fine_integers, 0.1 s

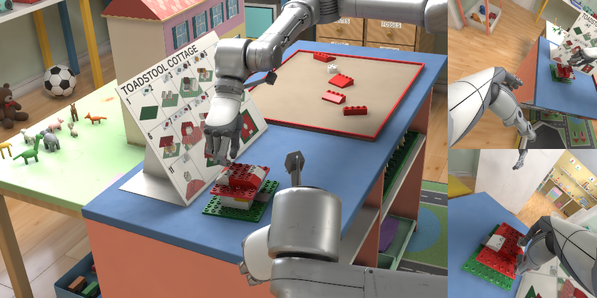R 671 -135 85, -1 2 -100, 44 90 1, 10, tips 17 32 122, 18 70 123, 6 47 80, -11 43 71. L 603 298 176, -53 -63 -57, -83 25 50, 104, tips 9 10 133, 25 -112 135, 6 -113 135, -11 -113 131. Base. Camera 719 974 716, -3 -88 -48, -100 7 -7
67079,-13455,8493,-7081,-30468,-288,1050,1658,3171,12214,1843,6976,12334,634,4707,7953,-1062,4316,7120,60318,29848,17607,15041,-15787,1183,10370,876,994,13308,2490,-11245,13485,650,-11257,13531,-1136,-11314,13133,0,0,0

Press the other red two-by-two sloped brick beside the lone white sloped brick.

67446,-13600,8440,-7094,-30568,16,431,1758,3671,12214,1843,6576,12334,623,4730,7995,-1063,4320,7144,60329,29860,17585,15036,-15780,1183,10370,877,991,13309,2492,-11246,13485,650,-11256,13531,-1137,-11314,13133,5,7,2
